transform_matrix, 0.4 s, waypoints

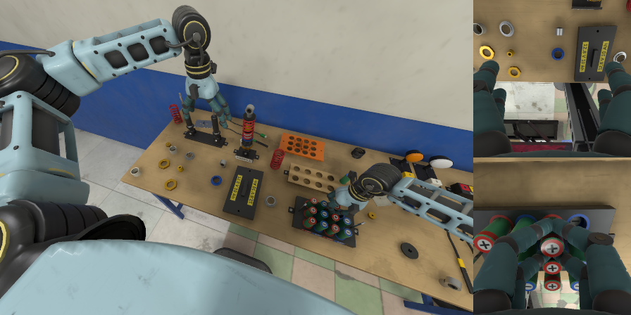R 418 -261 866, 0 0 -100, -2 -100 0, 0, tips 19 -5 131, 19 6 131, -19 5 131, -19 -6 131. L 470 238 1116, 0 0 -100, 0 -100 0, 112, tips 19 66 131, 19 -66 131, -19 -66 131, -19 66 131. Base. Camera 123 23 1447, 55 19 -81, 32 -95 0
right matrix: 1.000 -0.016 -0.002 0.418 -0.016 -1.000 0.001 -0.261 -0.002 -0.001 -1.000 0.866; gripper: 0.000; thumb: 0.019 -0.005 0.131; index: 0.019 0.006 0.131; middle: -0.019 0.005 0.131; ring: -0.019 -0.006 0.131
left matrix: 1.000 0.000 -0.003 0.470 0.000 -1.000 0.000 0.238 -0.003 0.000 -1.000 1.116; gripper: 0.112; thumb: 0.019 0.066 0.131; index: 0.019 -0.066 0.131; middle: -0.019 -0.066 0.131; ring: -0.019 0.066 0.131
base: 0.000 0.000 0.000

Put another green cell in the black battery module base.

right matrix: 1.000 -0.020 0.001 0.418 -0.020 -1.000 0.000 -0.261 0.001 0.000 -1.000 0.858; thumb: 0.019 0.005 0.126; index: 0.019 -0.011 0.123; middle: -0.019 -0.011 0.123; ring: -0.019 0.011 0.123
left matrix: 1.000 0.000 -0.002 0.471 0.000 -1.000 0.000 0.238 -0.002 0.000 -1.000 1.116
